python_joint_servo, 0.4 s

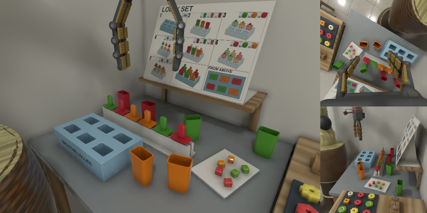R joints 30 -15 29 111 -1 54 -53, 377 -198 316, 0 -1 -100, -41 91 -1, 93. Torso joints 247. Camera 74 -431 394, 75 51 -42, 57 -82 1
arm.servo_j([0.517, -0.260, 0.509, 1.946, -0.010, 0.942, -0.931])
arm.gripper.move(0.093)
torso.move(0.247)

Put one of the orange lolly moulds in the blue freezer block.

arm.servo_j([0.485, -0.231, 0.608, 2.012, -0.011, 0.751, -1.351])
arm.gripper.move(0.051)
